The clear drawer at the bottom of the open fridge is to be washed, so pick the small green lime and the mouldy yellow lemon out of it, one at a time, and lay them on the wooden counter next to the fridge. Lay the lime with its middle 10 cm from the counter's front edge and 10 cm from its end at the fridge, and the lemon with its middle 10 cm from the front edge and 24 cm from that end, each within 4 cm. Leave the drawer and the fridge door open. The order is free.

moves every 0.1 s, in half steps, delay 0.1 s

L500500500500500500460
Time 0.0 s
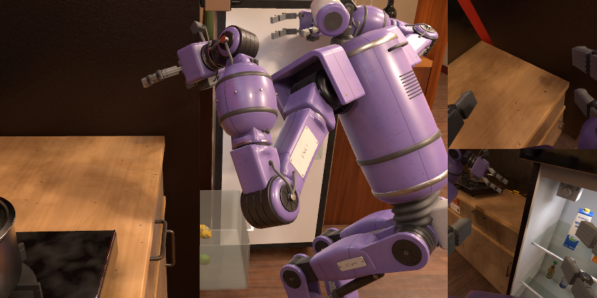C526 R551569622423513438438503578128e680581662 L463582517429547552561505579128e525621437

R515504503506502501500 L500510503499502493460
R537512509514502499500 L498526507499502486460
R558520515523504497500 L499544511497504477500
R573526519532506495500 L500558516496506470460
R577530521536506494500 L499568518497506464471
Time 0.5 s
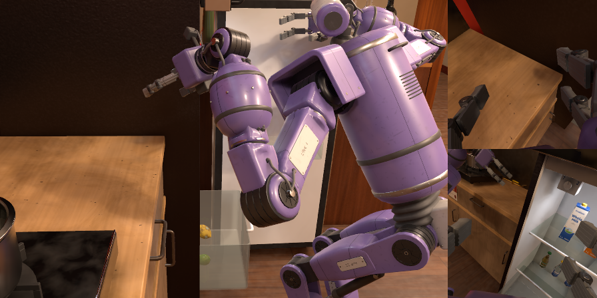C526 R560572625421521442440493580128e686586657 L463589519437557553563498577090e525619437

R574530523536504494500e549532446 L503574520497506464500
R570528524535504493500 L509578524497506464500
R567528524535504490500 L514584524497504464500
R564528523535504490500 L518590526498504466500
R560528524534502488500 L522594528500504464500
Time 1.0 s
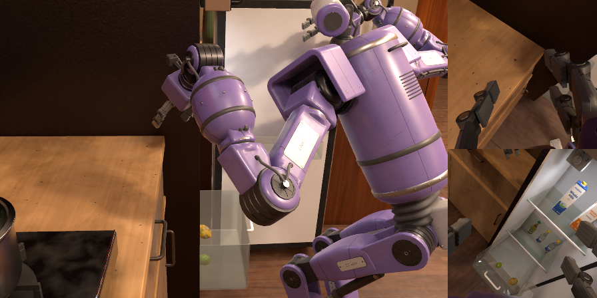C526 R580580631420543458443470577128e699596643 L465611525463575554563477574072e524617436

R554524526533502487500 L528594529500504467500
R548522531532504485500e513498477 L532596531501502472500
R541518529529504485500 L536594533501502476500
R534514527524502486500 L539592533503502478500
R524510524519502488500 L539592533502500480500
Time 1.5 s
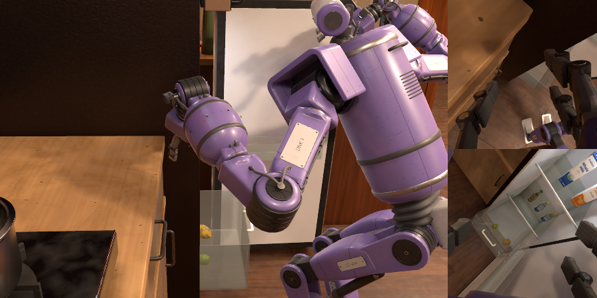C526 R593586639425562476442455568128e704599635 L473638534487582556556460572072e526621436

R518506519514502492500 L540590535501500482500
R510504513508500494500 L544588537502500486500
R505502506 L545586538501498489500
L544586539503498490500e517542515
L544586539501498492500e519550518
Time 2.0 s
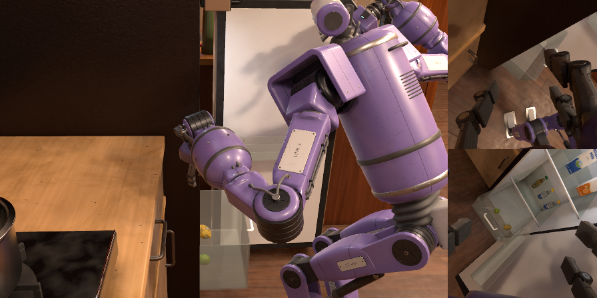C526 R597587643429568483439453564128e704598635 L485663544498582557549451572072e530628439

L545584541502496493500
L546582542
L544582547502498499500
L544580549500496500500e526560536
L541580552498494501500e533566542
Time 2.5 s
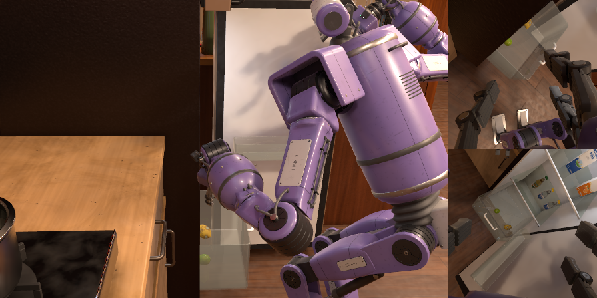C526 R597587643429568483439453564128e704598635 L496684555501581558545447572072e535642445

L539580553500496503500e534564547
L537578557498496504500e536564553
L534576560498494507500e540564560
L528576565496494508500e542562566
L525576567495492509500
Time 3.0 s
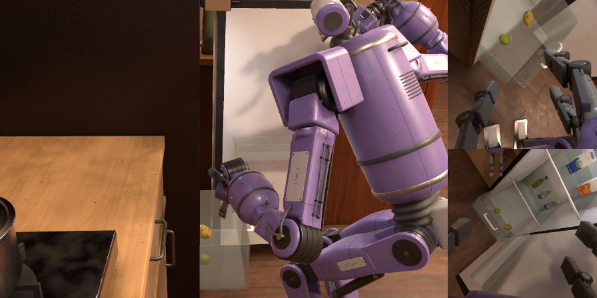C526 R597587643429568483439453564128e704598635 L508709572494582557543451576072e545660459

L516574569494492512500
L509574569494490512500e539550581
L499574572494490512500e538546590
L490574574493488513500
L479572573493486513500
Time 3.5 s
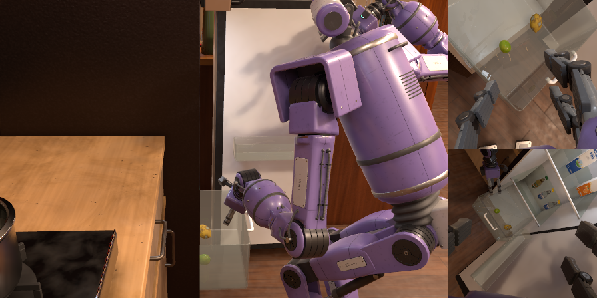C526 R597587643429568483439453564128e704598635 L510729593480584551541460582072e555675481

L468570569493484511500
L458566563493484511500e503522594
L452562558493484508500e497516594
L450554550495486507500e489510583
L453544540497486505500
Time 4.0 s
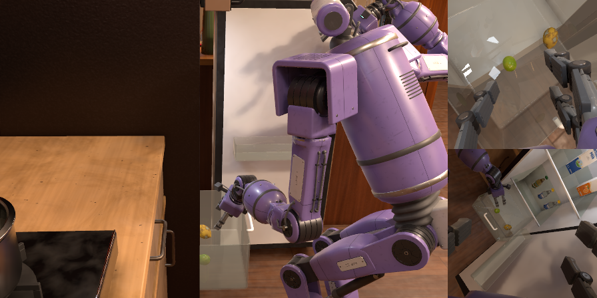C526 R597587643429568483439453564128e704598635 L500748611466584542533469589072e557682508

L458534528498488504500
L465526520497492502500
L479516512498494501500
L490506503
hold
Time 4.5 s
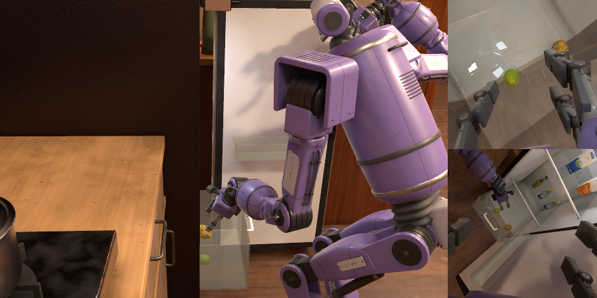C526 R597587643429568482439453564128e704598635 L492755618461584537526472592072e553682522

hold
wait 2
R500502500 L499502498
R500510500e488530517 L500512497e474508487
R498526501e472568535 L503528498e449522477
R496542501e464586541 L503544498e441532477
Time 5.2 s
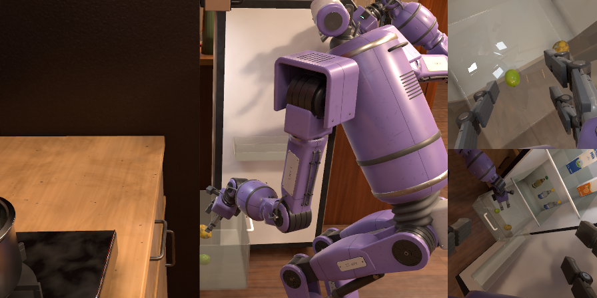C526 R597588643429568482439453564128e703601636 L492756618460584537526471592072e550683521

R498550501e463592537 L502552499e445534485
R500550500e465586530 L500552500e451532490
R500542500e471568525 L500544500e461532493
R500538500e473560524 L498538501e467534493
R500538500e470562526 L498536501e467534493
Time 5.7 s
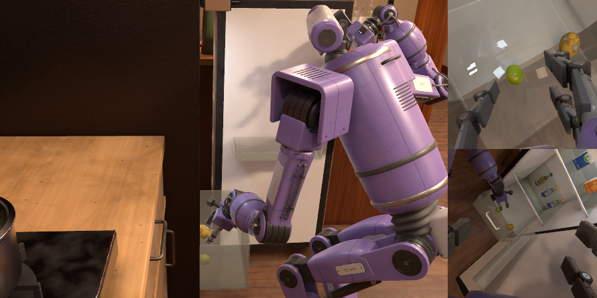C526 R596600643429568483440453564128e694624645 L492768617460584537526472592072e537692517

R500540500e465564530 L498538501e462532494
R502532499e463558534 L497530502e459532494
R502516499e463542537 Le461522493
Re475520527 L498500501
hold
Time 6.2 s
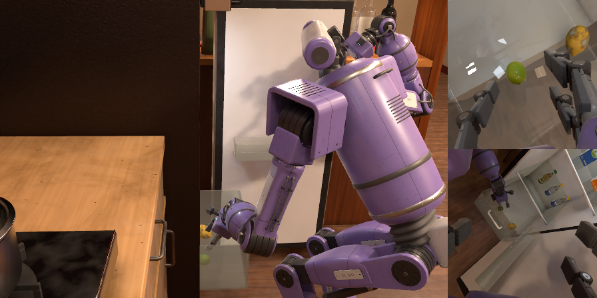C526 R597610643429568483440453564128e684640653 L492778617460584537526472592072e527700515

L500502500
R500502500
hold
L497514505
L490532516500502503500
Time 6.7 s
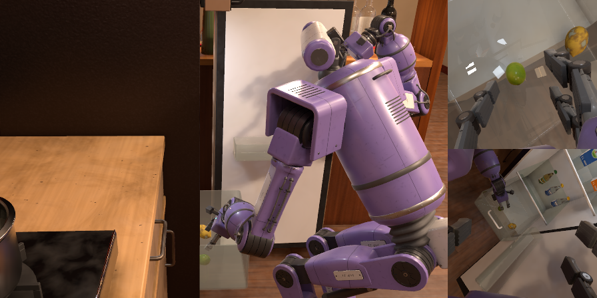C526 R597610643429568482439453564128e683641654 L491777618461584537526471592072e526701515

R500500500 L486550521497502502500
L485560517490500497500
L486562508484498492500
L490564503481498489500
L491562502483498491500
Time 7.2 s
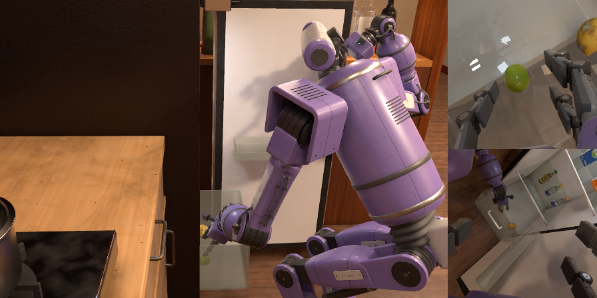C526 R597610643429568483439453564128e683641654 L488791622462587531526478594072e525700528

L491558502485500491500
L490548503489500493500
L490536503495500497500
L495520504
L497508500499500498500
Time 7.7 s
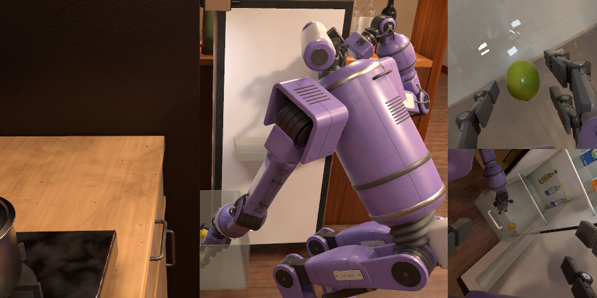C526 R597610643429568483439453564128e683641654 L485805623468592521524487596072e523697546

hold
hold
L502500499500500500465
hold
hold
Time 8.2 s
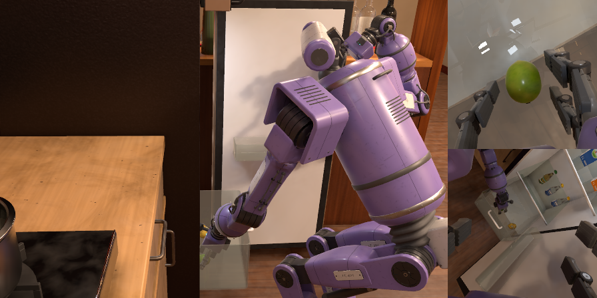C526 R597610643429568482439453564128e683641654 L485806622468593520524487596072e523696547

hold
hold
hold
hold
hold
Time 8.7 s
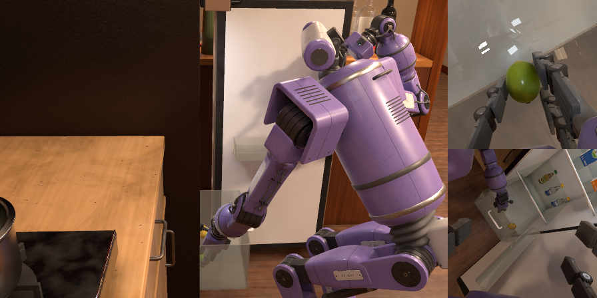C526 R597610643429568482439453564128e683641654 L485806622468593520524487596041e523696547

hold
L500500500500500500495
hold
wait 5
L498498501
R500492500e492498506 L498490501e499488506
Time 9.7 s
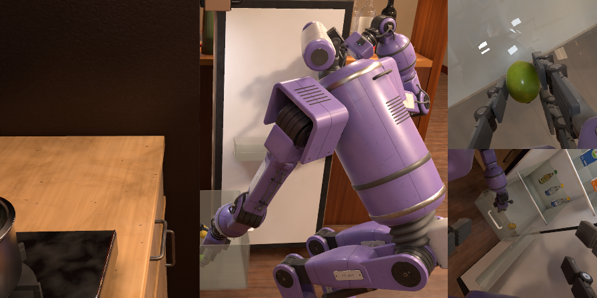C526 R597610643429568482439453564128e683641654 L485806622468593520524487596040e523696547

R502478499501500502500e484490512 L497478502e498472507
R502466499e483478514 L498466504501500502500e499458508
R502458499e484466515 L498456501e498454501
R499448498e485454517 L500446500e497454492
R499450498e488454514 L500450500e498454494
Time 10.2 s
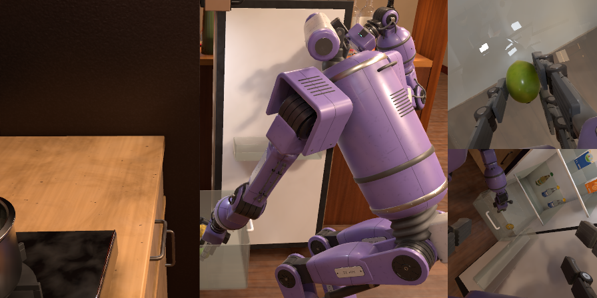C526 R597602643428567483440452564128e679636657 L484799623467592521524487596040e522689548

R500458500e491460507 L500458500e500456503
R501464502e494468502 L500464500e502456506
R500464500e492466503 L498462501e502456506
R500462500e494464505 L500460500e502458503
R500460500e494464505 L500460500e501458502
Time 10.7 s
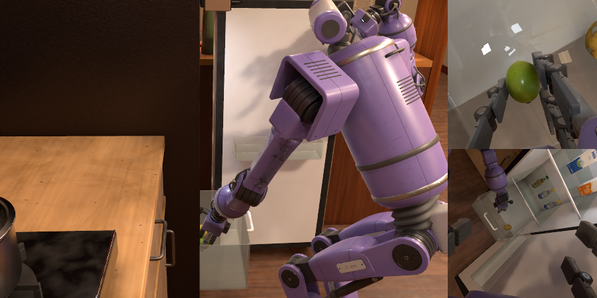C526 R597589643428568483440452564128e677625659 L484785623467592521524487596040e522677548

R500460500e492464506 L500462500e502458503
R500460500e492462506 L500460500e501458502
R500462500e492464506 L502460499e501458502
R500462500e491464505 L502462499e502458503
R498460501e489464506 L502464499e504458505
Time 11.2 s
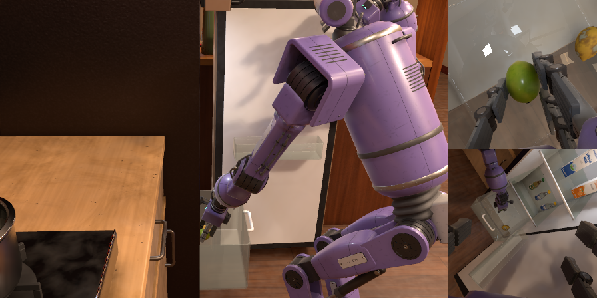C526 R597578643428568483440452564128e675614661 L484774623468592521524487596040e522665548

R498466501e488470504 L503468498e506456511
R498478501e488482501 L503480498499500498500e509456521
Re488494501 L503494498e507476515
L503500498e502496503
hold
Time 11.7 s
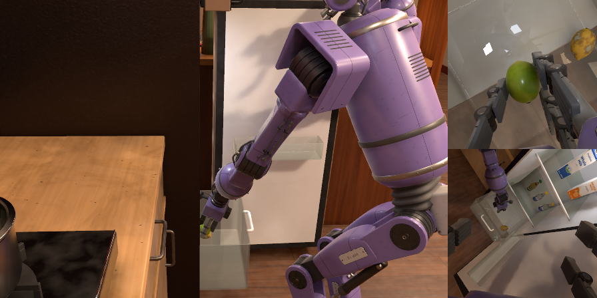C526 R597572643428568483440452564128e672608662 L485769623468593520524487596040e524655551

hold
hold
L512480486
L526458469500502500500
L537444450
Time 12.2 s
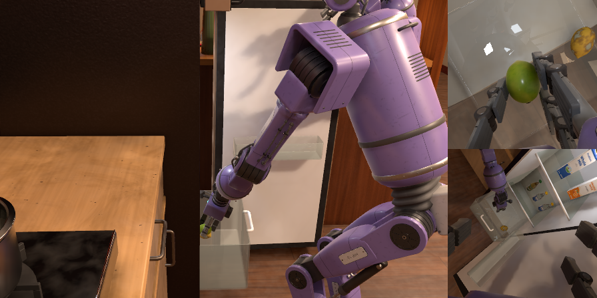C526 R597572643428568483440452564128e672608662 L487766620468593520524488596040e523656547

L540432441503502500500
L539426433
L536426433501500502500
L534426433501500502500
L531424432503498500500
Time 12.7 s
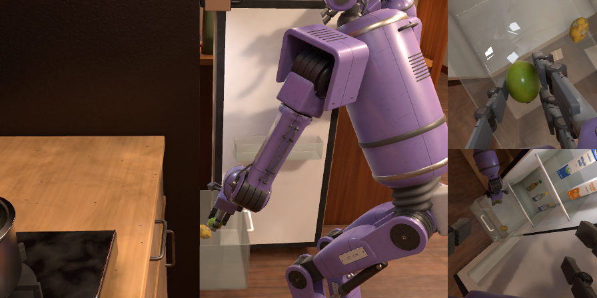C526 R597572643428568483440452564128e672609662 L497747604468592522526486596040e521660514

L526424433
L524422433502498499500
L518420432502498499500
L514420433503496498500e498472420
L508418435503496495500e495466423
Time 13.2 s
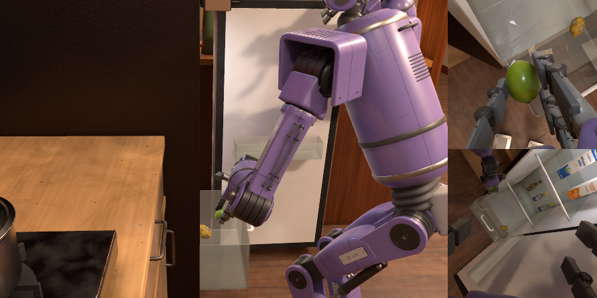C526 R597572643428568483440452564128e672609662 L504725585468592524524483596040e520655490

L503416436503498495500
L494414438504498492500
L487414442504498489500
L479412445506498488500
L472412448506496488500e468422436
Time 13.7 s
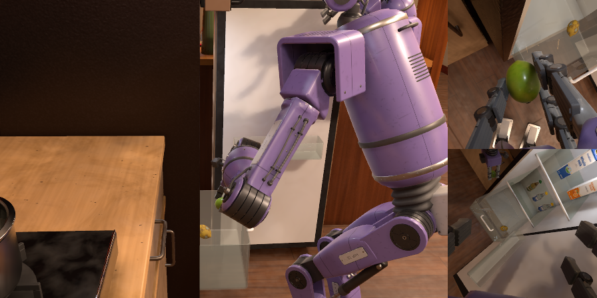C526 R597572643428568483440452564128e672609662 L503702569475593528520477595040e515641469

L466412453506496488500e467414442
L460412455504498486500e465402446
L457412458504498486500e466392448
L453414460506496488500
L450414466507496489500
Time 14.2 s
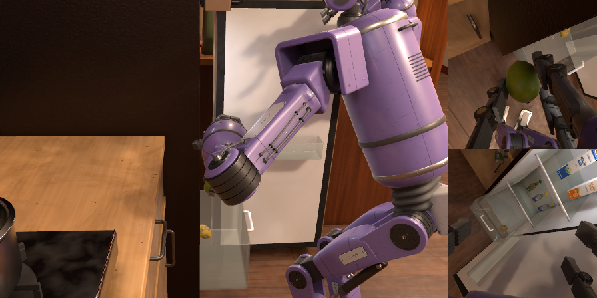C526 R597572643428568483440452564128e672608662 L493678556486593533514469594040e506616453

L448412470508496494500e497402464
L448412472508494497500e512430467
L449410474506494501500e520456471
L450408476506492508500
L450410476507492512500
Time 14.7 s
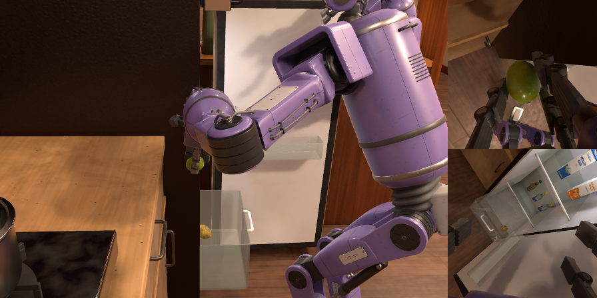C526 R597572643428568483440452564128e672609662 L479653548488591539509462592040e506593443

L450410476505492516500
L447410475503490520500
L441412477500492523500
L433418479496496524500
L421432478490502520500
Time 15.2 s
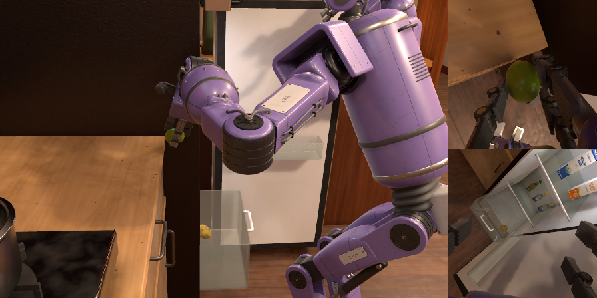C526 R597572643428568483440452564128e672608662 L465628542470586540510461591040e512590438

L411448478484506512500
L405468480478510505500
L407486482476512499500
R500500500499500498500 L418506483478512495500
R500500500 L435522485482510494500
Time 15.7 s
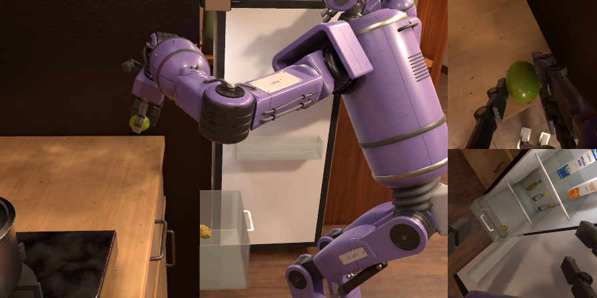C526 R597572643428568483440452564128e672608662 L441618536468591528520478595040e502577445

L459532489489508496500
L479536496493504498500
L493524498
hold
hold
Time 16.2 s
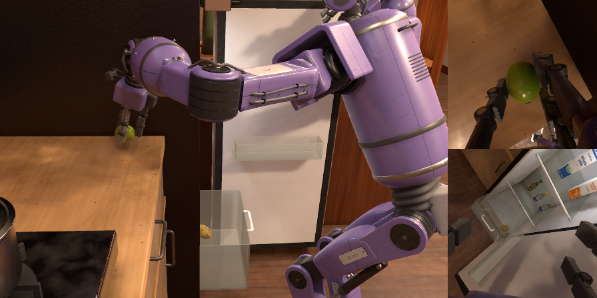C526 R597572643429568483439453564128e672608662 L433625534473594522524485596040e496569450

hold
L500512500
L500524500
L500528500
L500528500
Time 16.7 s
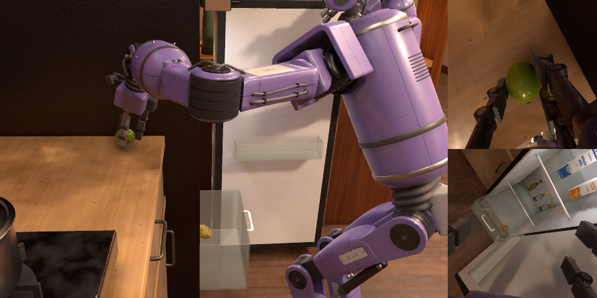C526 R597572643429568483439453564128e672608662 L433629534473594522524485596040e496570450

L500524500
L500518500
L500510500
L502506499
hold
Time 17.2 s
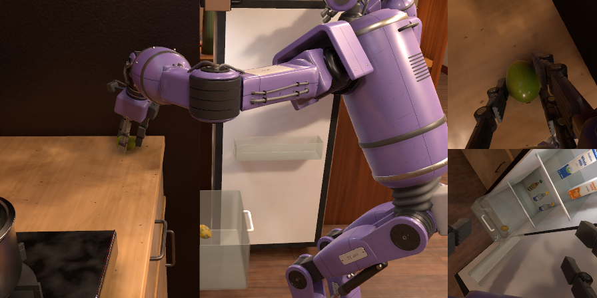C526 R597572643429568483439453564128e672608662 L433633534472593522524485596040e496570450

hold
L502506499500500497540
L502506499500500497540
L502506499499500498540
L502506499499500498540
L500504500499500498540
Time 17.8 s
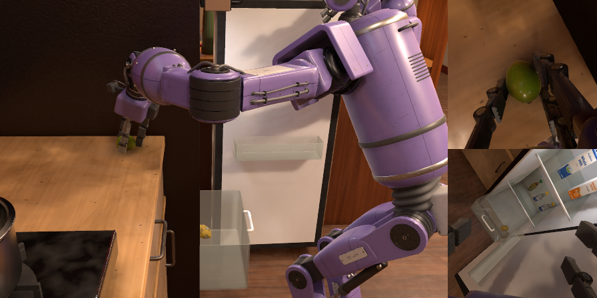C526 R597572643429568482439453564128e672608662 L433634534472594522524485596047e496570450

L500500500500500500529
hold
hold
hold
hold
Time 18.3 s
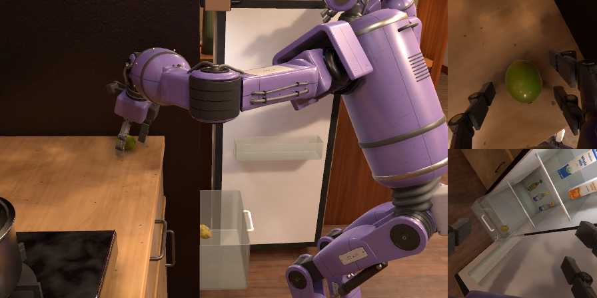C526 R597572643429568483439453564128e672608662 L433634534472594522524485596083e496570450

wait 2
L513476500503498498500
L528454501506494495500
L549460504515488490500
L567480511522482485500
L575502515522480483500
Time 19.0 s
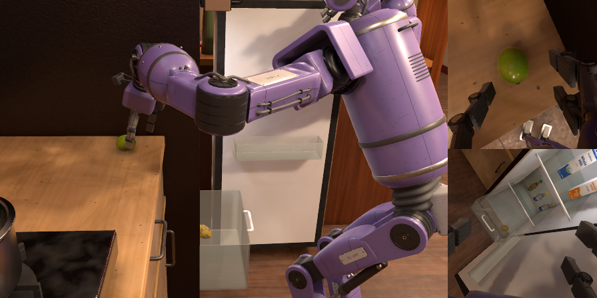C526 R597572643429568482439453564128e672608662 L439627535475593526519478596083e499575447

L573516519524480481500e534540476
L572526520522478480500e536534474
L570530518521478478500e532536482
L569536520520480477500
L566538522518480478500
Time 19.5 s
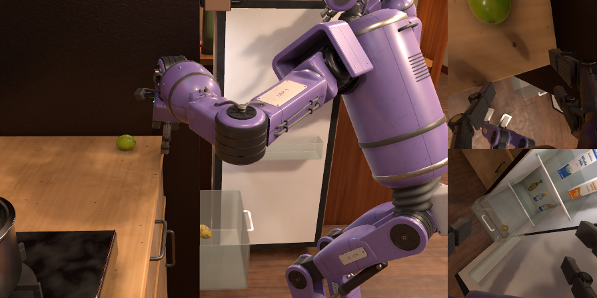C526 R597572643429568482439453564128e672608662 L459631540484590542493457590083e509586440

L564542523517478476500
L564542523516478475500
L561544523514478476500
L561546523511478476500
L557548524510478474500
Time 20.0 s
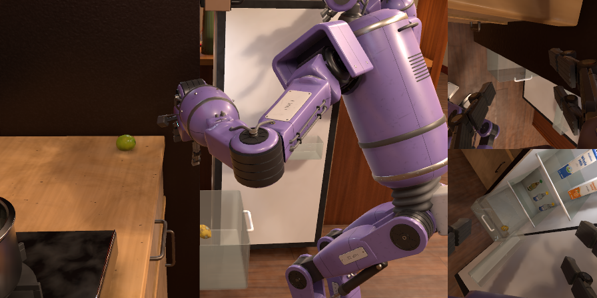C526 R597572643429568483439453564128e672608662 L479644547493584554462448576083e517596437

L553548525510478474500
L551548526507478474500
L548548526505476473500
L545550528502476473500
L542550531500476474500
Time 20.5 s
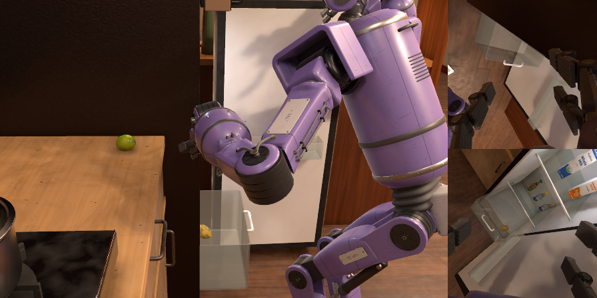C526 R597572643429568483439453564128e672608662 L493658554501581559434457561083e521606438

L538550531499474476500e507558525
L534550534499474476500e511566530
L533550538497474477500e508566537
L529550540494474477500e508568542
L525550544495474478500
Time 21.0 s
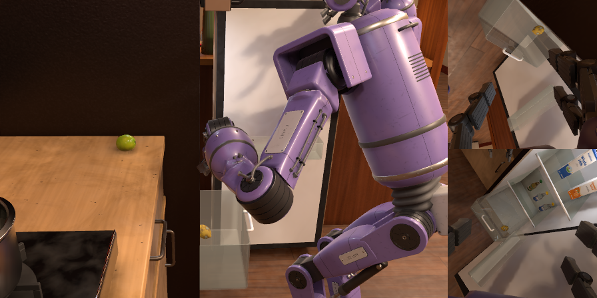C526 R597572643429568483439453564128e672608662 L503672564505581558413476542083e523622446

L522550547495472478500
L518548552494470479500
L516548559495470481500
L511548565495470484500
L507546571495470484500
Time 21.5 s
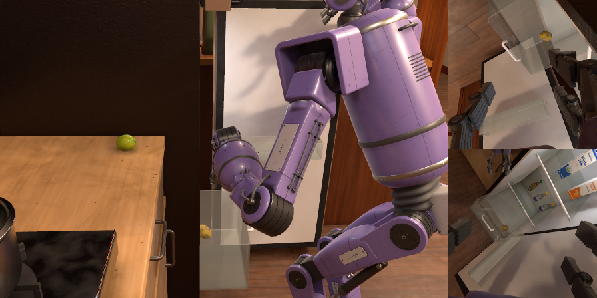C526 R597572643429568483439453564128e672608662 L508686579506582556401496516083e527642461

L505546577496468485500e529568589
L502546583497468487500e533564594
L495544588497468487500e530554599
L491544591496466488500
L488544591497468490500
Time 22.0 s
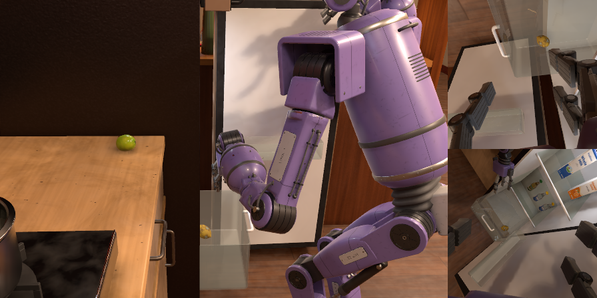C526 R597572643429568483439453564128e672608662 L508699601501584554402510486083e533659486

L482544590497470490500
L479544590497470490500
L477544590495470491500
L473544585495474491500
L469542578495476491500
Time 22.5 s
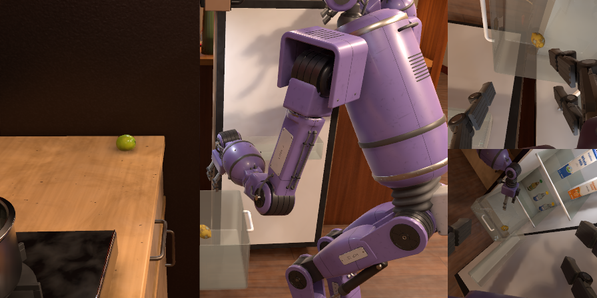C526 R597572643429568483439453564128e672608662 L502711627495586550411519458083e537665515

L471538566494478492500
L474530554494482492500
L478524540495486494500
L484518528498490497500
L491510515
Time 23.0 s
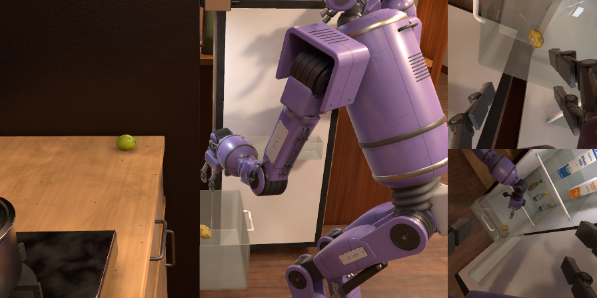C526 R597572643429568483439453564128e672608662 L496720643494589545421523443083e535663537

hold
hold
hold
hold
hold
R500502500 L500504500
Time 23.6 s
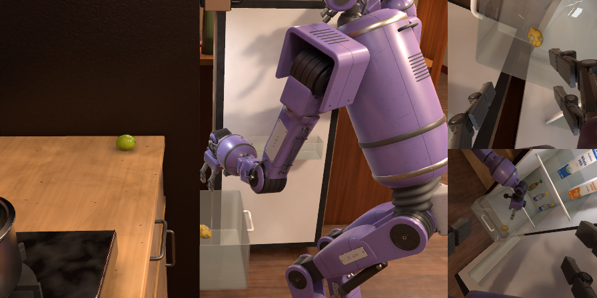C526 R597572643429568482439453564128e672608662 L495721644494589545422523442083e534662540

R500510500e492512503 L500510500e501508502
R500520500e489522506 L502520499499500498500e501520502
R498528501e491530507 L500530497e500530500
R498534501e491536507 L500536500e500538500
R500542500e491544505 L500542500e502542499
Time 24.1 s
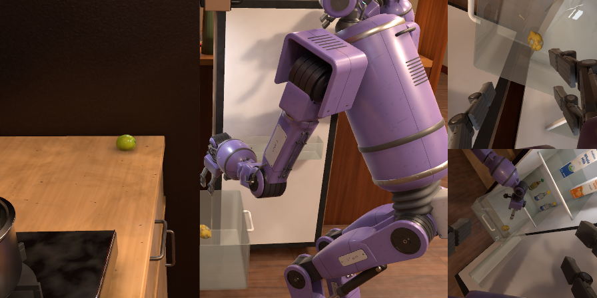C526 R597577643429568483439453564128e670613663 L495726643495590544422524442083e535666540

R500550500e491552502 L500550500e502542499
R500552500e490554500 L500550500e500542500
R500548500e491548502 L500548500e500542500
R500542500e494542505 L500542500e500542500
R500540500e494540505 L500540500e500542500
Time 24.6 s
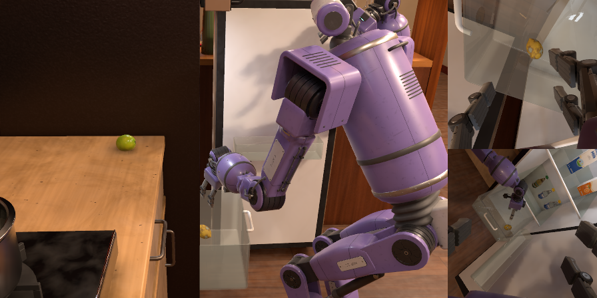C526 R596589643429568483439453564128e667627663 L496739643494590544422524442083e535677540

R500542500e494540505 L500542500e500542500
R498544501499500498500e494542505 L500542500e500542500
R498540501e494540505 L500540500e500542500
R500536500e495538507 L500538500e500542500
R500540500e494540505 L500540500e498542501
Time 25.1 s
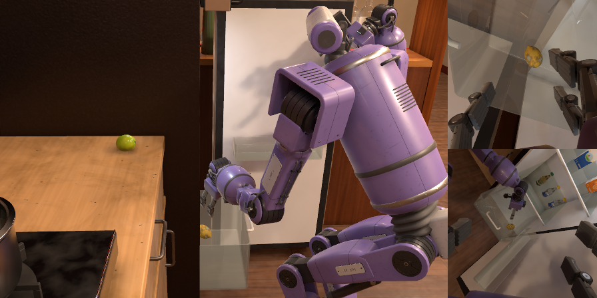C526 R596602643429568482439454564128e666639664 L496751643494590544422524442083e535689540

R500540500e492542506 L500540500e498542501
R500538500e493538508 L498538501e498542501
R500540500e495540507 L498540501e498544501
R500542500e492544506 L500542500e499546498
R498542501e491544507 L500542500e499546498
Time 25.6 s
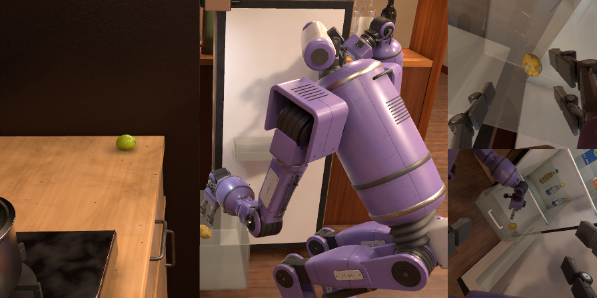C526 R596613643429568482439453564128e664650666 L495763643494590544422524442083e534701540

R498540501e492540509 L500540500e500546500
R500538500e493538508 L500538500e500546500
R502538499e493538511 L500536500e499546498
R500538500e491538512 L500538500e497548500
R500540500e490540510 L500540500e500550500
